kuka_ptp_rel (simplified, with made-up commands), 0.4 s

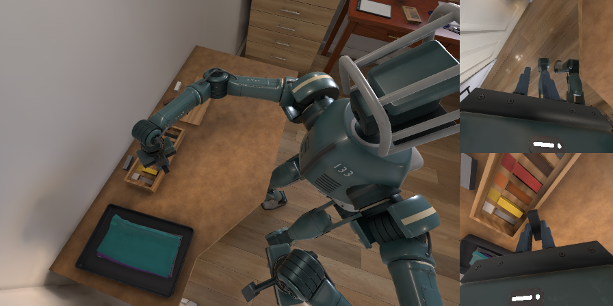R joints 88 32 -81 68 -95 97 -66, 576 -216 83, 0 0 -100, -98 -22 0, 17. L joints 115 58 -94 121 -69 98 -126, 360 222 181, 0 0 -100, -18 -98 0, 24. Torso joints 291. Base. Camera 491 174 808, -20 -44 -88, -94 33 5

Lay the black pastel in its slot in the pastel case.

R: PTP_REL {A1 -0.47, A2 8.78, A3 0.30, A4 6.35, A5 0.70, A6 0.21, A7 -16.33}
R: GRIP(15.0)
